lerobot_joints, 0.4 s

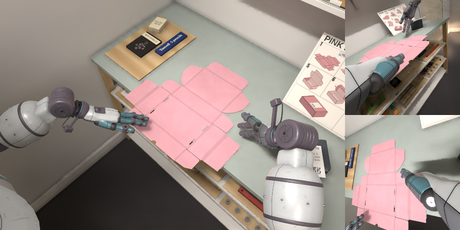R joints 89 29 -42 84 90 -89 71, 773 -10 928, -57 73 -38, 65 13 -75, 34, tips 72 128 91, 37 174 124, 6 190 126. L joints 18 54 15 131 70 -68 4, 530 327 811, -2 -21 -98, -90 43 -8, 35, tips 72 -128 92, 37 -177 120, 7 -189 126. Torso joints 354. Base. Camera 339 -284 1780, 35 45 -82, 72 -69 -7
{"right_j1.pos": 88.6, "right_j2.pos": 28.6, "right_j3.pos": -42.3, "right_j4.pos": 84.3, "right_j5.pos": 89.6, "right_j6.pos": -89.0, "right_j7.pos": 70.9, "right_grip.pos": 28, "right_thumb_x.pos": 72.0, "right_thumb_y.pos": 128.0, "right_thumb_z.pos": 91.3, "right_index_x.pos": 37.1, "right_index_y.pos": 174.2, "right_index_z.pos": 123.6, "right_middle_x.pos": 6.2, "right_middle_y.pos": 190.0, "right_middle_z.pos": 125.8, "left_j1.pos": 17.7, "left_j2.pos": 53.8, "left_j3.pos": 14.8, "left_j4.pos": 131.4, "left_j5.pos": 70.0, "left_j6.pos": -68.2, "left_j7.pos": 4.0, "left_grip.pos": 29, "left_thumb_x.pos": 71.9, "left_thumb_y.pos": -128.1, "left_thumb_z.pos": 91.6, "left_index_x.pos": 37.5, "left_index_y.pos": -177.4, "left_index_z.pos": 119.6, "left_middle_x.pos": 6.7, "left_middle_y.pos": -189.4, "left_middle_z.pos": 125.9, "t1.pos": 353.8, "forward.pos": 0.0, "left.pos": 0.0, "turn_left.pos": 0.0}

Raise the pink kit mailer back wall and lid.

{"right_j1.pos": 87.5, "right_j2.pos": 27.7, "right_j3.pos": -38.7, "right_j4.pos": 79.2, "right_j5.pos": 95.4, "right_j6.pos": -85.9, "right_j7.pos": 79.1, "right_grip.pos": 28, "right_thumb_x.pos": 72.0, "right_thumb_y.pos": 128.0, "right_thumb_z.pos": 91.3, "right_index_x.pos": 38.0, "right_index_y.pos": 177.5, "right_index_z.pos": 119.5, "right_middle_x.pos": 6.1, "right_middle_y.pos": 189.9, "right_middle_z.pos": 125.8, "left_j1.pos": 12.2, "left_j2.pos": 46.8, "left_j3.pos": 12.0, "left_j4.pos": 134.6, "left_j5.pos": 63.0, "left_j6.pos": -59.7, "left_j7.pos": -2.3, "left_grip.pos": 29, "left_thumb_x.pos": 71.9, "left_thumb_y.pos": -128.0, "left_thumb_z.pos": 91.7, "left_index_x.pos": 37.5, "left_index_y.pos": -177.5, "left_index_z.pos": 118.8, "left_middle_x.pos": 6.7, "left_middle_y.pos": -189.5, "left_middle_z.pos": 125.8, "t1.pos": 353.3, "forward.pos": 0.1, "left.pos": 0.0, "turn_left.pos": 0.0}
